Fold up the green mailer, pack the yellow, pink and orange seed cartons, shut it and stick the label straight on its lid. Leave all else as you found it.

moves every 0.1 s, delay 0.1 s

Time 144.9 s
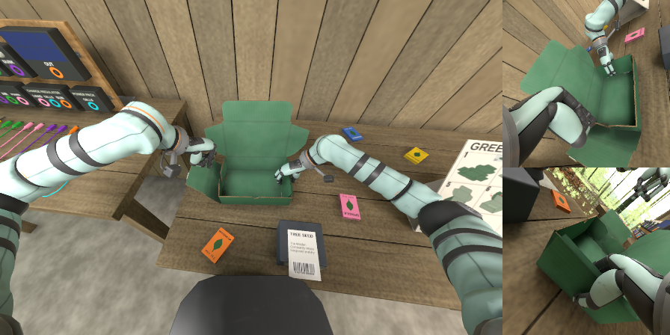C553 R532633330494600500400494502022t512521605i518557605m503554606e603588276 L470594319499600500428499430000t518463568i515462604m505463562e387566277 E500544

R503499499500500506500t505537482i499477491m500489494
R502498500500500504500t505534481i499477489m500487493
R500499499t504527484i499477488m500488495
R499499499500500497500
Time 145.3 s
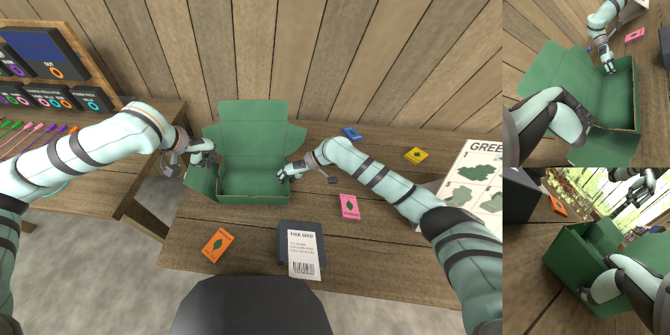C553 R532633330486599500401486502003t513535601i517550604m503550603e604590273 L470594320499600500428499430000t518463568i515462604m505463562e387566277 E500544

R499499499500500492500
R499500499500500489500
R499500499500500487500
R500499499500500490500 L500499499
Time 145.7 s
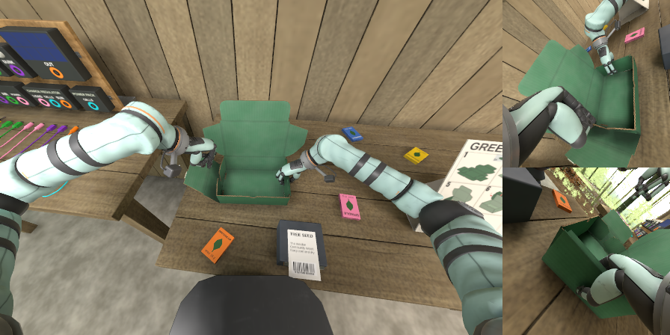C553 R532634330499600500400499502003t513533602i518549603m503549604e603587276 L470594320499600500428499430000t518463568i515462604m505463562e387566277 E500544

Rt504529482i499479489
hold
hold
R500500499 L522505496505499495500
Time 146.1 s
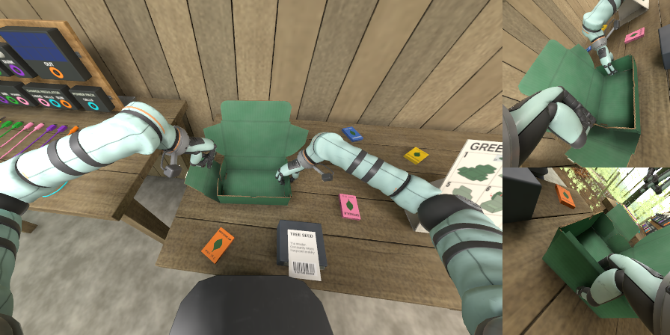C553 R533634330505600500400505502003t513533602i517548603m503549604e602585278 L470594320499600500428499430000t518463568i515462604m505463562e387566277 E500544

R500501499 L543511494509499491500e525535511
R500501499 L551513494510499490500e533542511
L552513493511498490500
L551513493511498490500
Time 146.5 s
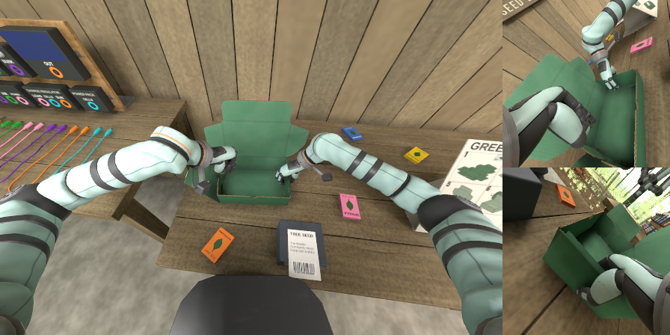C553 R533634330505600500400505502003t513533602i517548603m503549604e602585278 L488599318511599512430516430000t518463568i515462604m505463562e396578281 E500544

R500499499500500499500t503529483 L551513493511498489500
L551514493511498489500
L550515494511498490500
L550517497507499493500
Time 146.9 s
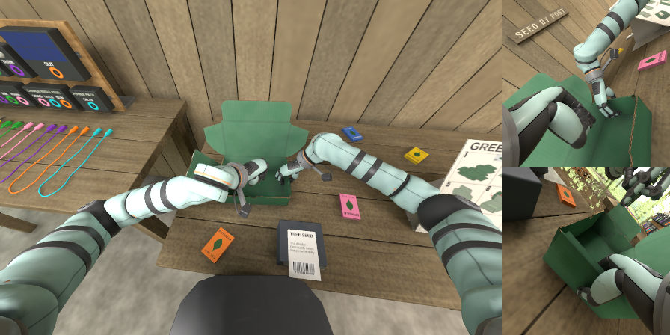C553 R533634330505600500400505502003t513533602i517548603m503549604e602585278 L511606316525593527437537432000t518463568i515462604m505463562e413596280 E500544

L547520500504499497500
L533523501
L518523500501500499500
L508516499
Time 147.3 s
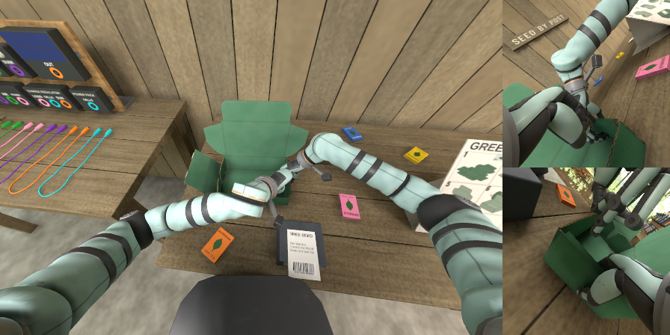C553 R532634330505600500400505502003t513533602i517548603m503549604e601585278 L528616316528590532439543433000t518463568i515462604m505463562e430606277 E500544

L502508499e500499500
L499506499
L499509500i500498501
Rt503529483m501490494 L500512500i500499500
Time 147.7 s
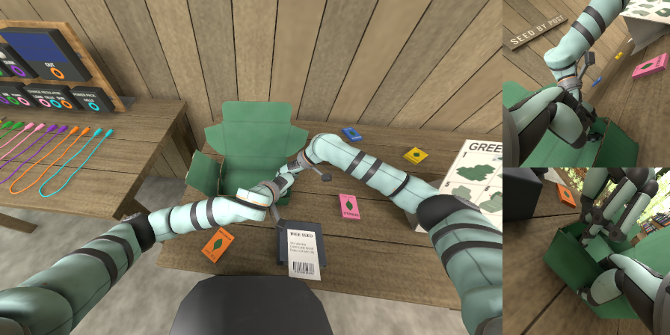C553 R533635330506600500400506502003t512533602i517548603m503549603e602586279 L530619317530590533439544434000t518463568i515461604m505463562e431607277 E500544

L500514501
L500515502i499500500
Li500499500
hold
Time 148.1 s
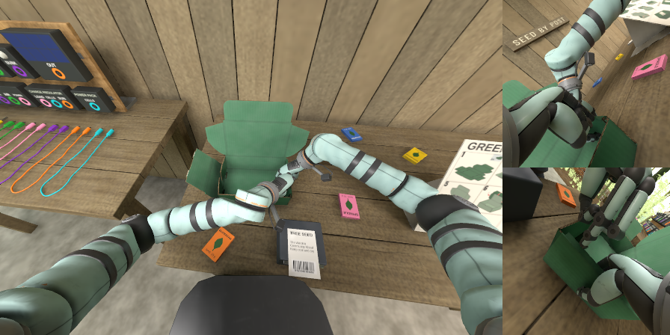C553 R533635331506600500400506502003t512532603i517548603m502548603e602586280 L530620317531589533440546434000t518463568i514457605m505463562e431607277 E500544

Li500503499
Rt503527485i500483492 Li500503499
Rt501521490i500487495m502493497
Rt500514494i500492497m502496498 Li500503499
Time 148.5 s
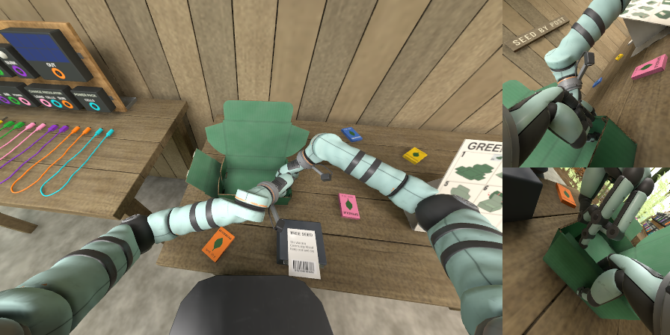C553 R533635331506600500400506502003t512532603i517548603m502548603e602586280 L530620317531589534440546435000t518463568i514458605m505463562e431607277 E500544

Rt499510496i500495498m501497499
Rt499507498i501496499m500498499
Rt499505498i501498499m500499499
Rt499504498 Li500503499
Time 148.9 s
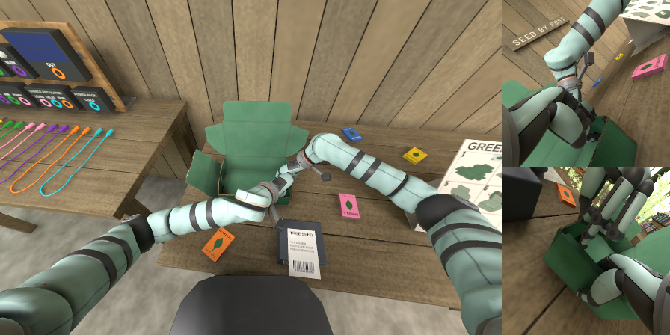C553 R533635331506600500400506502005t511531603i517549604m503549603e602586280 L530620317531589534440546434000t518463568i514459605m505463562e431607277 E500544

Rt499506498i500496499m500497499
Rt500506499m500497500
Rt500505499i500497500m500498500
Li501503499
Rt500503499i500499499m500499499
Rt500500499i500500499m500500499
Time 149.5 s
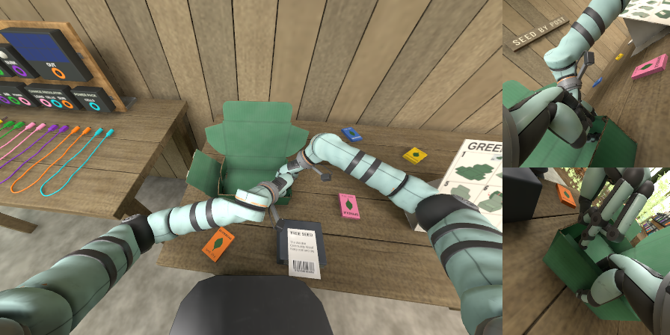C553 R533634331506600500400506502006t511530604i518548604m503548604e602586280 L530620317531589534440546434000t518463568i514459605m505463562e431607277 E500544

Rt500499500i500501500m500501500
Rt500498500i500502500m500502500 Li500504498
Rt500498500i500503500m500503500
Rt500497500i500503500m500503500
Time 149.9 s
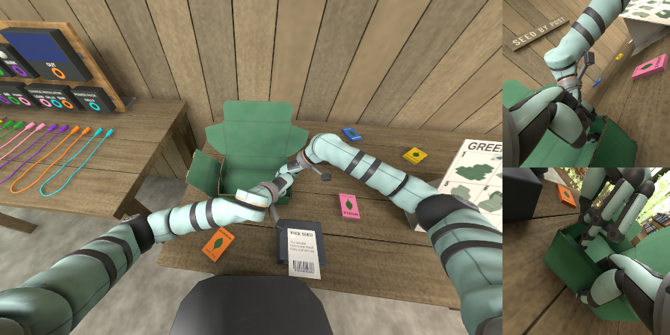C553 R533634331506600500400506502009t511528603i518550604m503550604e602586280 L530620317531589534440546434000t518463568i514459605m505463562e431607277 E500544

Rt500497500i500503500m500503500
Rt501497501i500503501m500504501
Rt501497501i500503501 Li500503498
Rt502497501i500503501m500503501
